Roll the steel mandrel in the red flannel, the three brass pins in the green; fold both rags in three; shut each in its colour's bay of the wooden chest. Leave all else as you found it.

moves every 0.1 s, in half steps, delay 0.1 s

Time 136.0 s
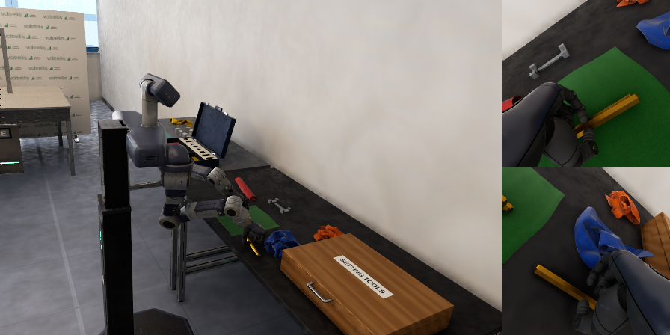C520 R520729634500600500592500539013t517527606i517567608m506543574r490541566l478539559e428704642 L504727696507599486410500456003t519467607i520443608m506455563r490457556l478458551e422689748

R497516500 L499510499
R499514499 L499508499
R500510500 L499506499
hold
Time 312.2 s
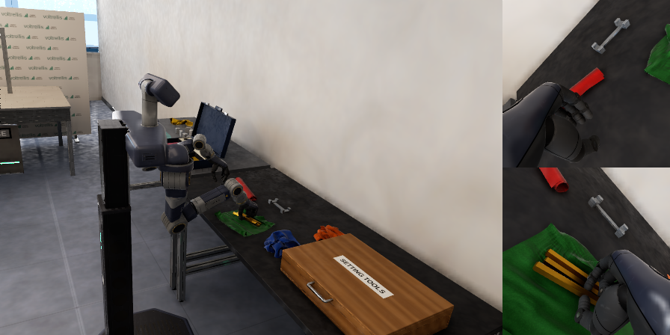C520 R512729693500600500571500570002t518534607i518556609m506545562r490543556l478542551e433707637 L474704754500600500404500472026t515474624i521433625m504432625r487432621l472431609e379686756

hold
R497500497t500504498i501496498
Rt499500500i500499500
Rt500498500i500502500
Rt500496501i499503500
Rt500496501i499504500
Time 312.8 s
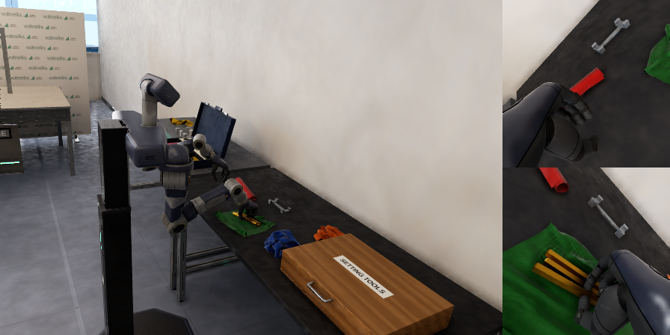C520 R512729693500600500571500570004t517532607i518557609m506545562r490543556l478542551e433707637 L474704754500600500404500472026t515474624i521433625m504432625r487432621l472431609e379686756

Rt500495500i499508499m500499503r500499502l500499501
Rt500499499i499508499m500499506r500497503l501497503
R500498497r500499505l500499504
Ri500501500m500500506r500499504l501499503
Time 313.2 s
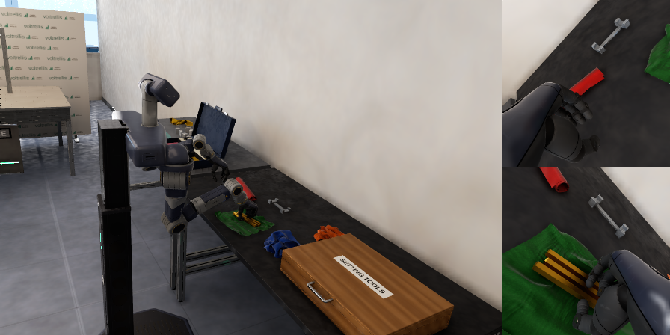C520 R512729694500600500571500570012t518528607i517565608m506544566r490541558l478540553e433707637 L474704754500600500404500472026t515474624i521433625m504432625r487432621l472431609e379686756

Ri500499500m500500506r500501505l501499506
Ri500498500r500499505
Rm500499503r500499504
hold
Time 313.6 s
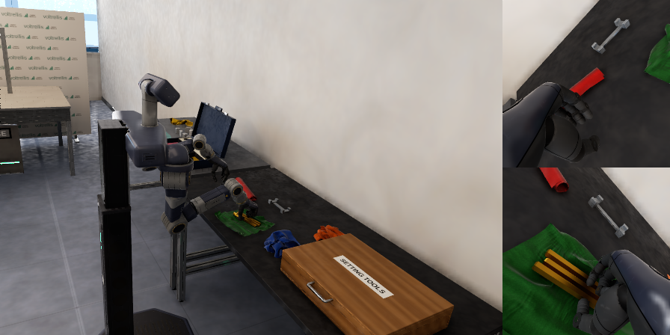C520 R512729693500600500571500570011t518529607i517565608m506544572r490541563l479539558e433707637 L474704754500600500404500472026t515474624i521433625m504432625r487432621l472431609e379686756

Rm500500501r500500501
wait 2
R500488497
R500476497
R500466497
